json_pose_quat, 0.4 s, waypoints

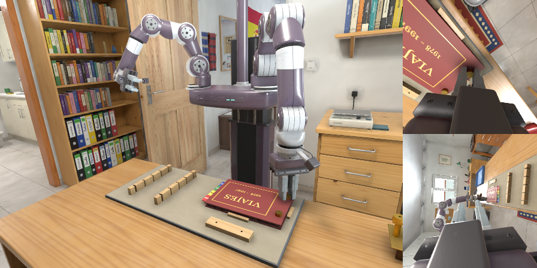R 412 -203 350, 32 94 -13, 26 -22 -94, 26. L 360 409 40, -1 -1 -100, -73 69 0, 17. Base. Camera 959 629 415, -71 -64 -29, -65 75 -6
{"right": {"position": [0.412, -0.203, 0.350], "rotation": [0.623, -0.753, 0.002, -0.210], "gripper": 0.026}, "left": {"position": [0.360, 0.409, 0.040], "rotation": [0.004, 0.395, -0.919, 0.001], "gripper": 0.017}, "base": [0.000, 0.000, 0.000]}

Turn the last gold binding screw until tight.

{"right": {"rotation": [0.624, -0.753, 0.003, -0.210]}, "left": {"position": [0.361, 0.408, 0.041], "rotation": [0.006, 0.671, -0.742, 0.000], "gripper": 0.032}}
